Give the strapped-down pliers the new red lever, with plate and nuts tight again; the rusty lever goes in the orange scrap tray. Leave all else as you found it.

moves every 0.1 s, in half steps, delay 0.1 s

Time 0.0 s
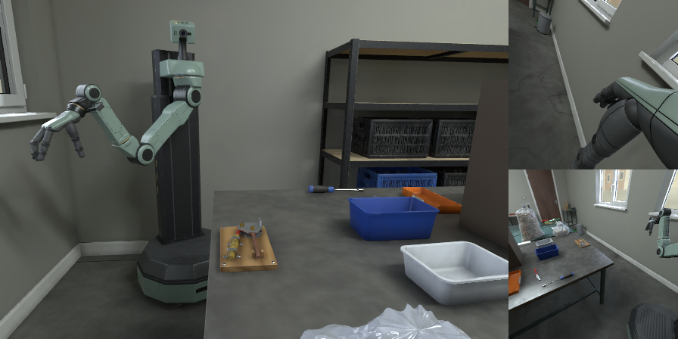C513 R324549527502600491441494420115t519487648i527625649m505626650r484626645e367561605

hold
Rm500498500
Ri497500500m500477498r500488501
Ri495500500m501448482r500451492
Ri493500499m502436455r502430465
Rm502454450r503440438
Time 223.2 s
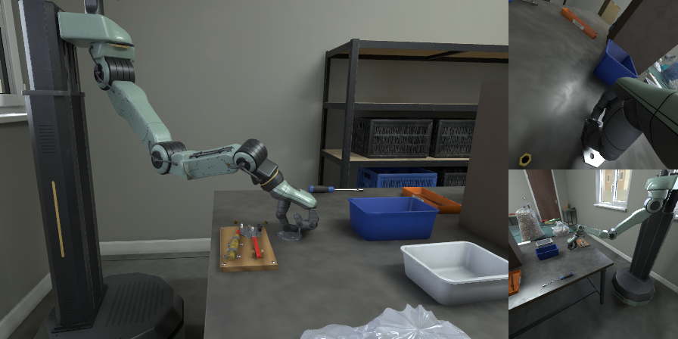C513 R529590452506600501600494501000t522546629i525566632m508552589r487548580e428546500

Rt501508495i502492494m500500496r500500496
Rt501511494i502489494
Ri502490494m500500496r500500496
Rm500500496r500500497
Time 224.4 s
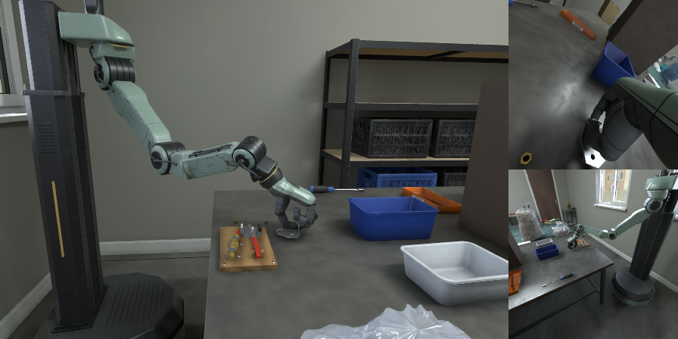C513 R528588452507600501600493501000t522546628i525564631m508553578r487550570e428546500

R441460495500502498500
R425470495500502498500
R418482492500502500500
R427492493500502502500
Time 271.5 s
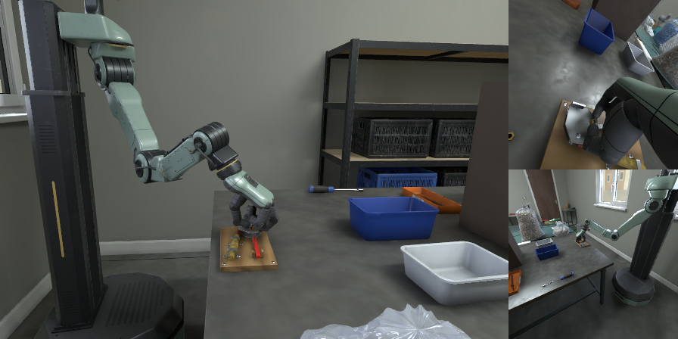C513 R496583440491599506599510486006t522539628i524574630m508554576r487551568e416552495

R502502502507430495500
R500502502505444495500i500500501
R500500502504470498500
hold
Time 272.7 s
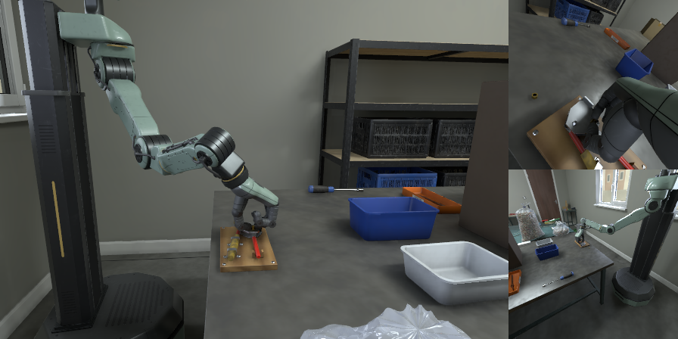C513 R497583440492599507592504540000t522541629i525569631m508553589r487548579e421539485

R500500498496550502500t502514493i502487493
R498500498495566505500m500500496r500500496
R498498500493576505500t502513495i502488494m500500496r500500497
R498500500493580507500m500500496r500500497
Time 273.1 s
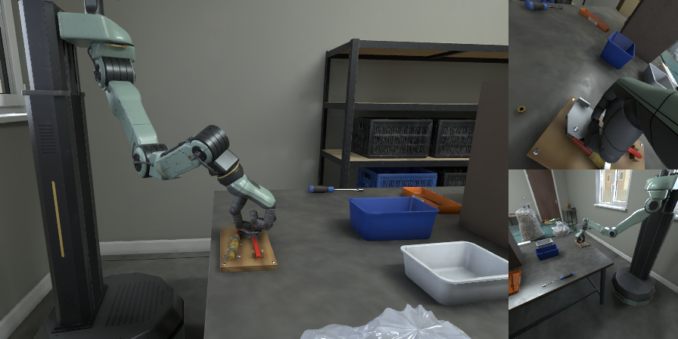C513 R496583440492599507600508506000t522544627i525567630m508553585r487548575e417548491

R498500500493580507500t501511496i502489494m500500496r500501497
R498502500491580507500t501508497i502491495m500500496r500501497
R498502500491580509500t501506498i501493495r500501497
R498502500493580509500t501504499i501494496m500500497r500501497
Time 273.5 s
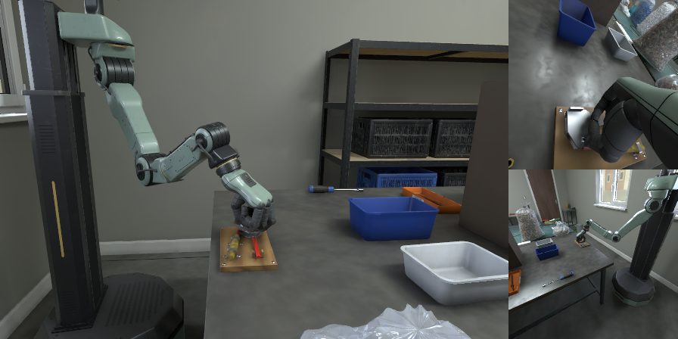C513 R496582440493600507584509447000t521544628i525567631m508553580r487549571e415557503

R498502500493580509500t502503499i501495496m500501497
R498504500493580509500t502502499i501496496r500501498
R498504500493580511500i501497497r500502499
R498502500495578511500t501502499i500497497m500500501r500501500
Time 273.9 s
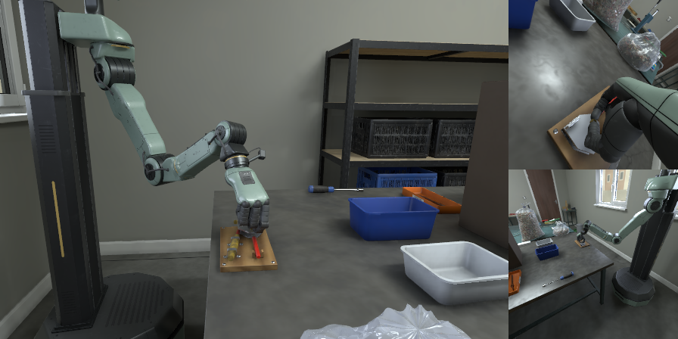C513 R495582440494600507538508408000t521543628i525568631m508554576r487550568e420558510

R498502500495568511500i500496497
R498502500497550508500t502503499
R498502500499524506500t502504499
Rt502505499i500494496m500500499r500500499
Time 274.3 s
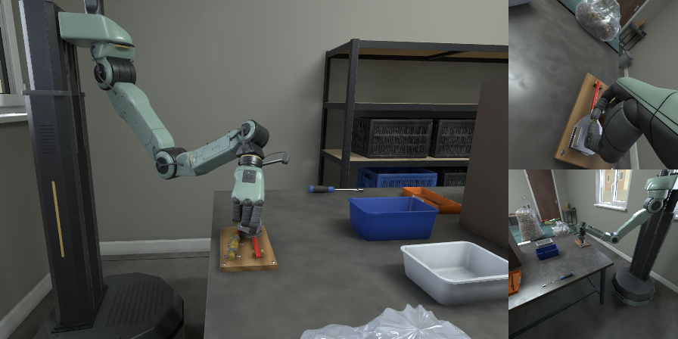C513 R496582441494600506490505401000t521543628i525568631m508554577r487551568e429552511

hold
hold
hold
R496502498505500505500t501502499i500497498
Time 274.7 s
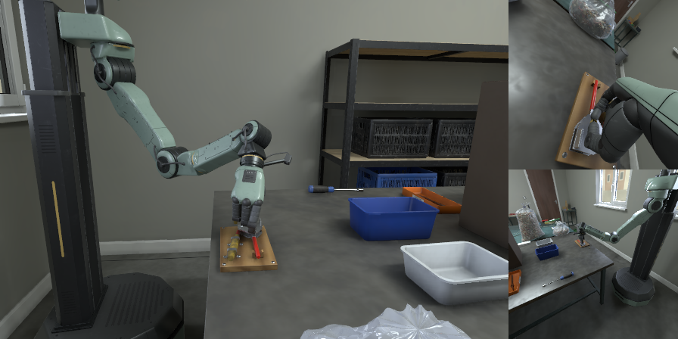C513 R496582441494600505487504401000t521543628i525568631m508554576r487551567e429552511

R496502498505494505500t500501500i500500499
R498502498504476503500t500499500i500501500
R498502498506454501500
R500502496506436501500t500499500i500501500
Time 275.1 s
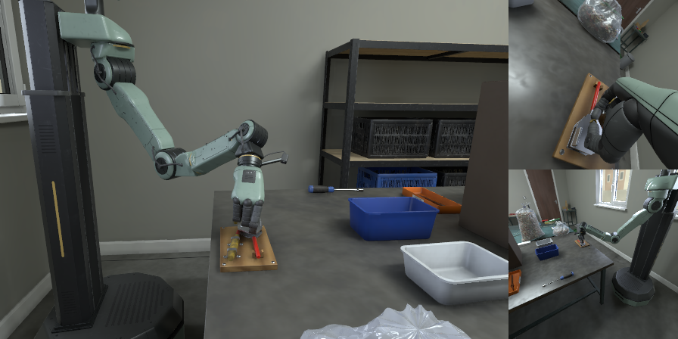C513 R495582441494600506495505400000t521542628i525568631m508554576r487551567e428553511

R502504498508424499500t500499500i500502500
R502504498507420495500t500496499i499505500
R502504498507418495500t500496500i499506501
R502502500507418495500
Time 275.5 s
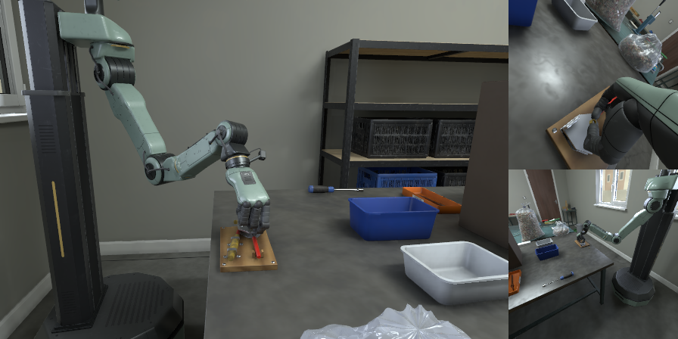C513 R495583440492599506547509412002t521540628i525570630m508554576r487551567e420557509

R504502500507418493500t500500501i500504502
R504504500509418493500t500502500
R502504500509418495500
R502504500507418495500
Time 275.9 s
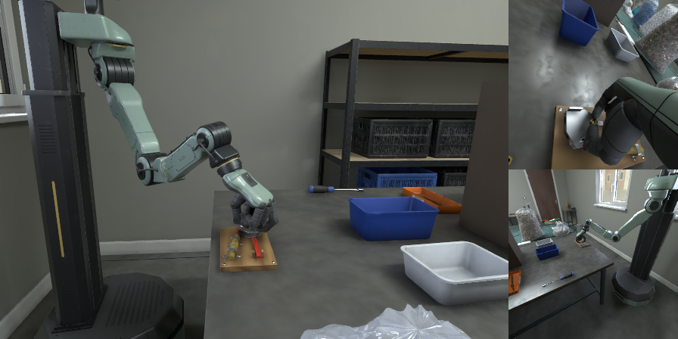C513 R496582440491599506592510463006t521539628i525574631m508554576r487551567e416556501

R502504502507418493500
R502504504509420493500
R502504502507428495500
R502502502505442495500
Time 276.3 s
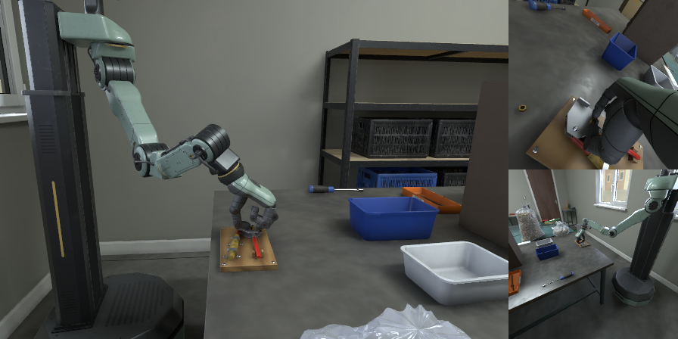C513 R496583440492599506597507522005t521540628i525574631m508554576r487551567e418546490

R500502502504468498500
Ri499501502
hold
Ri500500502
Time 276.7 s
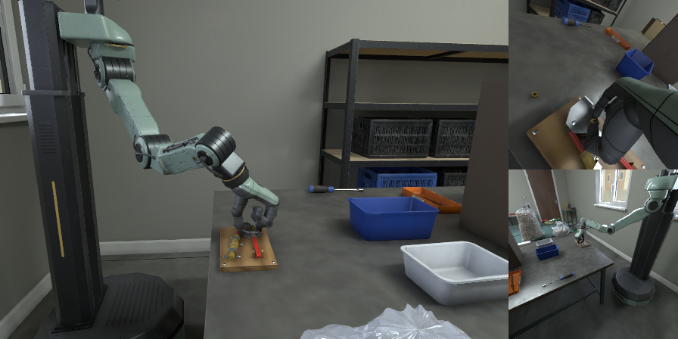C513 R497583440492599507591505541005t521540628i524574631m508554576r487551567e422538484

Ri500500501
Rt501501501i500497500m500499514r500497513
Rt501504501i500494499
R500504500500502500500
R500502500500504500500t500499500i500499499
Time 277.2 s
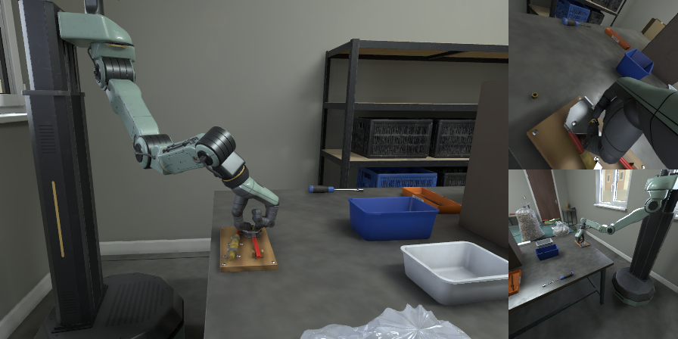C513 R497583440492599507591505541003t522540629i524572632m508552583r487549574e422538484

R500502500498510500500t501504497i501496497m500500499r500500499
R500502500496530502500t501509495i502491495m500499496r500500496
R498500500497550504500t502514493i503487493
R498500500495566505500i502488494m500500496r500500496
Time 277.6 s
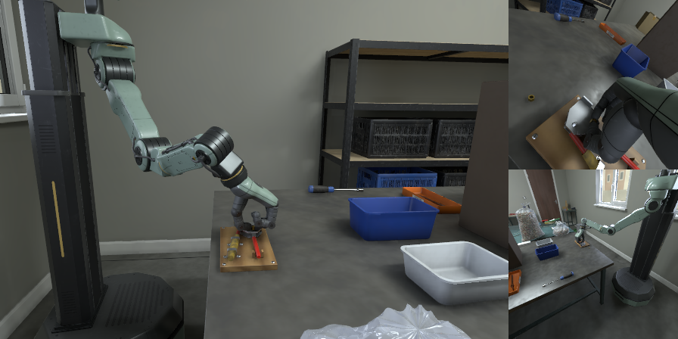C513 R497583440492599507595506530000t522542628i525568630m508552588r487548578e420542487

R498500500493576505500i502487493m500500496r500500497
R496500500493580505500t503512495i501488494m500500496r500500497
R498502500493580505500t503511495m500500496r500500497
R498502500493580507500t503509496i500490494m500500496r500501497
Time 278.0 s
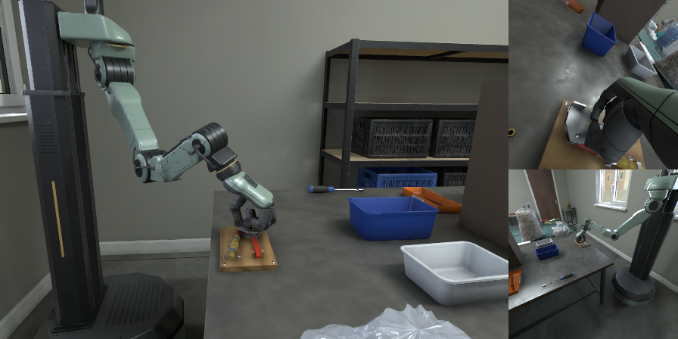C513 R496583440492599507596509475000t521544627i526568630m508552583r487548574e416553497

R498502500493580507500t503508497i500491495m500500496r500501497
R498502502493580507500t503507497i501492495m500500497r500501497
R498502502493580507500i502493496m500501498r500501497
R498502502493580507500t502506497i501493496m500501498r500501498
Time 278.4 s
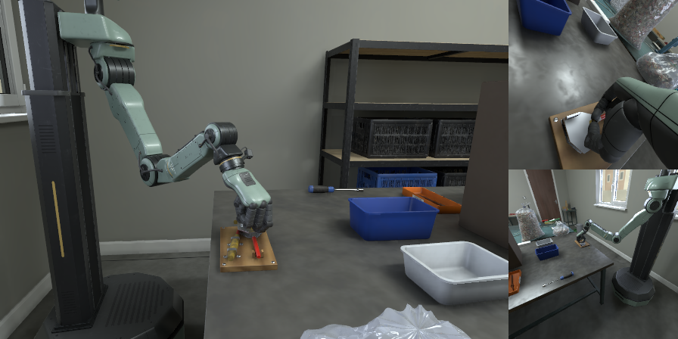C513 R495582440493599507564510424000t521544628i525568630m508552578r487549570e417558507

R500502504493580507500t502506498m500502498r500502498
R500502504493576509500
R500502502495566507500
R502502502497548504500
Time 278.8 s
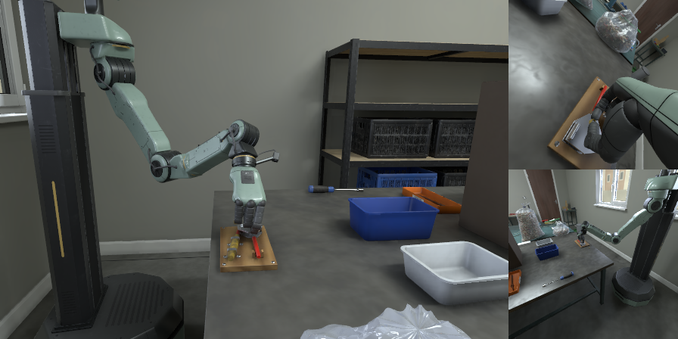C513 R495583440493600507509507401000t522543628i525567630m508554576r487551567e425554510

R502502502498524504500
R502502500
hold
hold
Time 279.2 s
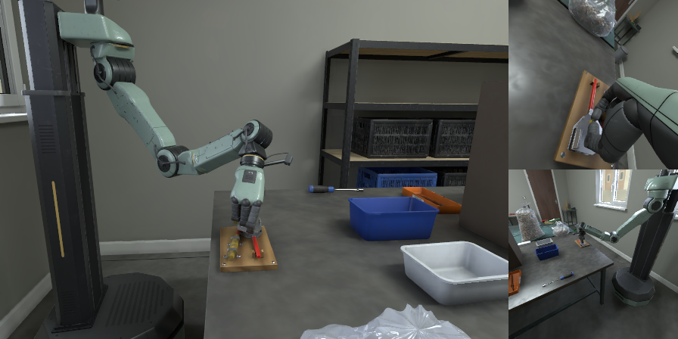C513 R495582440492599507486505401000t522543628i525567630m508554575r487552567e430551510

R500500500500500500500
hold
hold
hold
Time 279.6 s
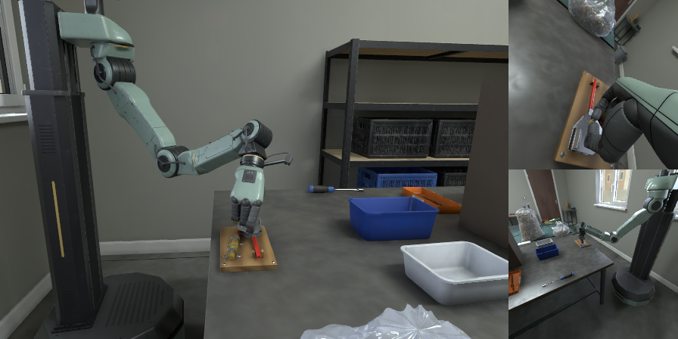C513 R495582441493600506486505401000t522543628i525567630m508554575r487552567e430551510

R502502500500498500500t502504499i501496498
R502502500500492500500t500501500i500499500
R502502498502474500500t500499500i500501500
R502502498504454498500
R500502498505436495500t500499500i500501500
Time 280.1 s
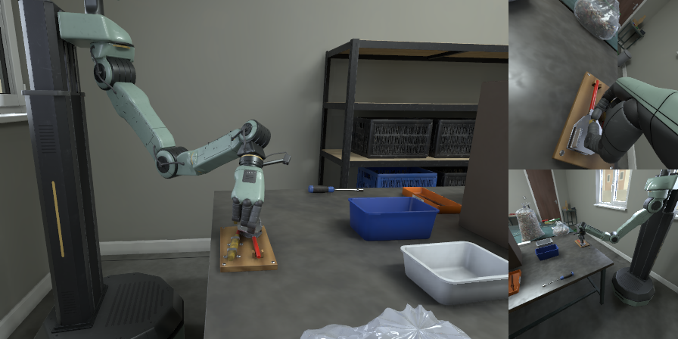C513 R495582440492599506495506400000t521542628i524568631m508554575r487552567e428552511

R502502498507424495500i500501500
R502502498507420495500t500497500i499503500
R502504498507420493500t500497500
R502502498507420493500i500503500
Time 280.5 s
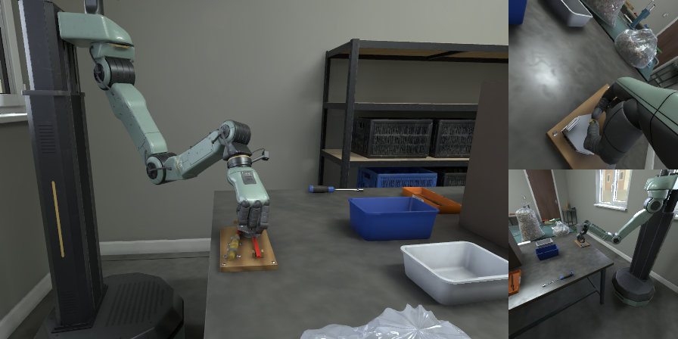C513 R495583440491599506548510413002t521541628i524569630m508554575r487552567e420557509

R502502500507420493500t501500500i499503500
R502502500507420493500
R502502500507420495500t500501500
R502502500509420495500t500501500
